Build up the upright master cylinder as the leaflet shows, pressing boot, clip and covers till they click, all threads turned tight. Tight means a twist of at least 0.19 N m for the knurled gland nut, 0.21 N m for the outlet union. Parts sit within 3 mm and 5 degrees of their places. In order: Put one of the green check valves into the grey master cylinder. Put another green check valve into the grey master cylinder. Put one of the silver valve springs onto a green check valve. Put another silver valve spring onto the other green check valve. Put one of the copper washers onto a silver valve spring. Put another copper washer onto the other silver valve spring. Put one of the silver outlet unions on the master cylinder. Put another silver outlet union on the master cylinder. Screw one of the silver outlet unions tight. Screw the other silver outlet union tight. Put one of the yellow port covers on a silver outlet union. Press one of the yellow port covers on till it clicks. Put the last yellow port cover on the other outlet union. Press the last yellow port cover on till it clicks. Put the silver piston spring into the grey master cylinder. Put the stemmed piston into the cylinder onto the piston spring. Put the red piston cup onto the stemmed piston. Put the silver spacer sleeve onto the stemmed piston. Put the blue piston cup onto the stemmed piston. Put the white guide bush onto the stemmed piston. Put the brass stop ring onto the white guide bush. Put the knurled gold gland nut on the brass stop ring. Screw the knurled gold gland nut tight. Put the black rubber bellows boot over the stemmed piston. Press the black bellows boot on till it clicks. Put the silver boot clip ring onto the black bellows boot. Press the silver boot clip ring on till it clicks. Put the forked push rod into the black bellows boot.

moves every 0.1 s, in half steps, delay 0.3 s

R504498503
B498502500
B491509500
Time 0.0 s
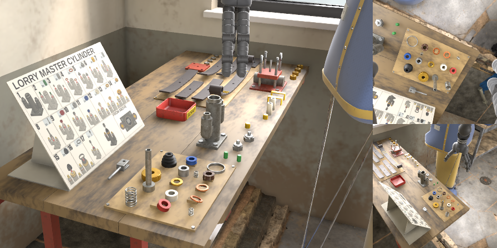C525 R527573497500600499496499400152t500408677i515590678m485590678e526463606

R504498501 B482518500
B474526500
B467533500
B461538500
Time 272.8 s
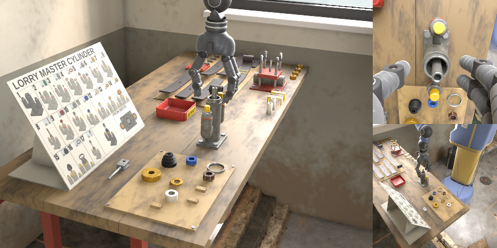C525 R523619565500600500592500460092t500441684i515555685m485555685e578490648

Rt500498500
R501500492t500508499i500492499m500492499
R499506484502496500500t500511499i500489500m500489500
R494512477502490500500i500489499m500489499
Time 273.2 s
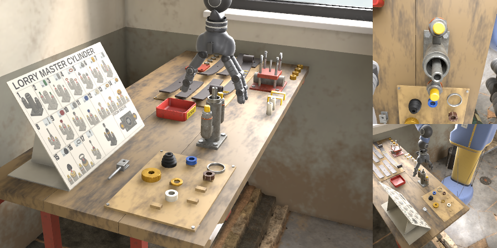C525 R523619565500600500592500460152t500409677i515589679m485589679e578490648

R492514472500486500500t500508499i500489499m500489499
R493516468500482500500t500507500i500489500m500489500
R491518466500478500500t500507500i500488500m500488500
R490520464500476500500t500506500i500488500m500487500
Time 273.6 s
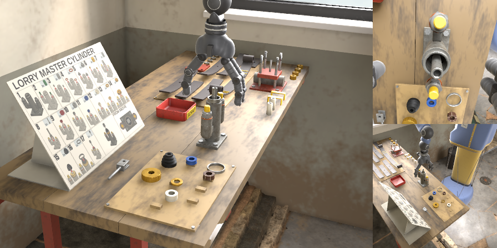C525 R522620563500600500593500463137t500419677i515579678m485578678e576491645

R490520462500476500500t500507500i500488500m500488500e479508468
R490520462500476502500t500508499i500488500m500488500e479508466
R490520464500474502500t500508499i500488500m500488500e479510466
R490522464500474500500t500509500i500488498m500488497e477514466
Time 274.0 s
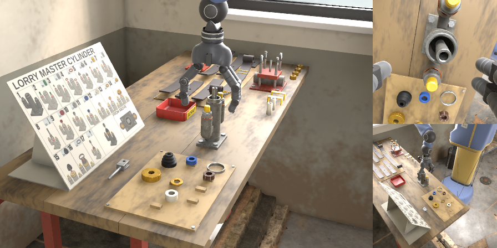C525 R519625556501600501597500478113t500428677i515564678m485564678e572493639

R490522462500476500500t500509500i500488492m500488491e477516464
R490522462500476500500t500510500i500488486m500487484e479516464
R490520462500474500500t500510500i500488485m500488486e481514467
R490520462500474500500t500511496i500490490m500496493e479516464
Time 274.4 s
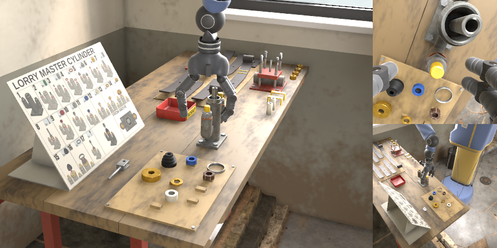C525 R517630549500600501600500496089t500438676i515549677m485549677e567494631

R490520462500476502500t500512490i500496496m500497497e481514465
R492522462500476502500t500512485i500497499m500497499e483514467
R490520464500476500500t500512487m500497499e483514465
R489518466500478500500t500506497i500498499m500500499e483514465
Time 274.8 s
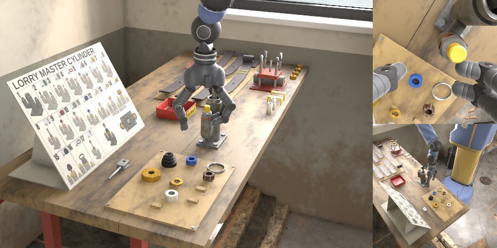C525 R514635541500600501599499515060t500451676i515533661m485533661e563496622

R491518468500480500500t500500503i500497499m500499499e485514467
R493516470500480500500t500498500i500500499m500499500e487514469
R494516473500482500500t500501495i500501500e488514472
R494512473498482502500t500503495e490512474
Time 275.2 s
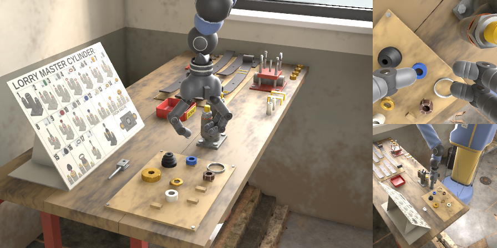C525 R512640534500600501595500532043t500466661i515530660m485531660e559498614

R494510475498484502500t500500499i500500501
R495510479500486500500t500502499i500498500m500498499
R497510481500488500500t500502500i500500501m500501500
R497508483500492500500i500501500m500501500
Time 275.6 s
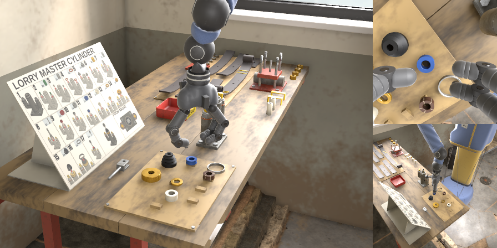C525 R510644528500600500589500545042t500466659i515530660m485530660e557500607

R496506485i500501500m500501500
R500504490
R501500494
hold
